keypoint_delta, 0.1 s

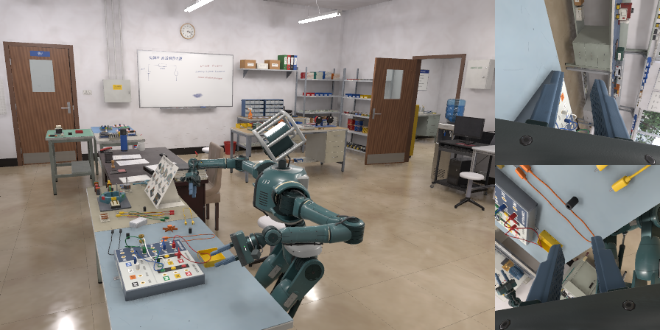R -307 678 2069, 7 70 -71, 33 66 68, 30. L -94 613 1164, -92 36 -18, -39 -90 19, 30. Base. Camera 846, 1 23 97, 100 -2 0

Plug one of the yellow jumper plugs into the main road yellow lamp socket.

R500509493515498500491502502 L500500500 B500500500
